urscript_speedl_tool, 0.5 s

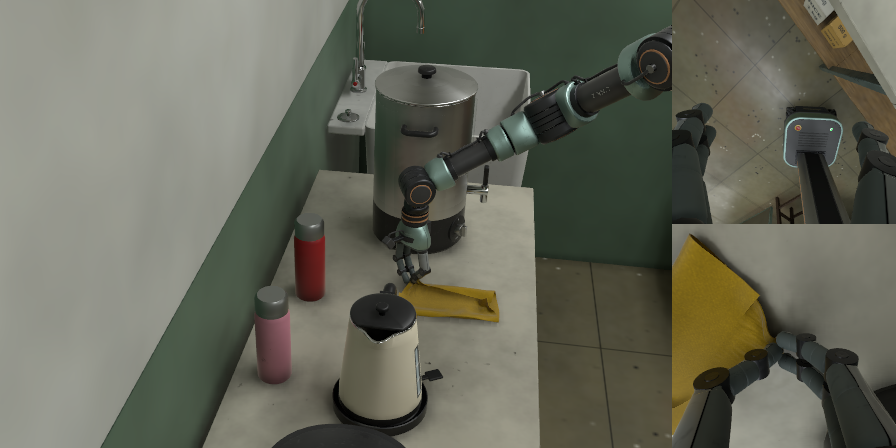R 172 1136 1635, -1 100 1, -61 -1 79, 0, tips 0 -10 144, 12 1 146, -12 1 146. L 472 1000 785, 0 100 0, -57 0 82, 126, tips 0 75 145, 12 -74 147, -12 -74 147. Camera 1161, 0 52 85, 100 0 0

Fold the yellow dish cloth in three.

speedl(in_tool([-0.001, 0.006, 0.006, 0.00, 0.00, 0.00]), a=5) # right
rq_move(255) # right
set_thumb([0.000, -0.025, 0.008]) # right
set_index([0.000, 0.033, 0.006]) # right
set_middle([0.000, 0.033, 0.007]) # right
speedl(in_tool([0.000, 0.000, 0.000, 0.00, 0.00, 0.00]), a=5) # left
rq_move(0) # left
set_thumb([0.000, 0.000, 0.000]) # left
set_index([0.000, 0.000, 0.000]) # left
set_middle([0.000, 0.000, 0.000]) # left
